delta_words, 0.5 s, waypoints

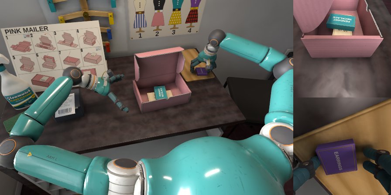R 307 638 764, -2 97 23, -100 -4 9, 66, tips 0 -42 146, 12 41 147, -12 41 147. L -85 592 544, 79 58 17, 22 -1 -98, 126, tips 0 101 127, 12 -101 129, -12 -101 130. Base. Camera 662, 1 75 66, 100 -1 0

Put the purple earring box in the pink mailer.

R down 1 tipaway 0 close 28t500512499i500493499m500489499 L right 0 tipright 1t500500500i500500500m500500500 B499500500
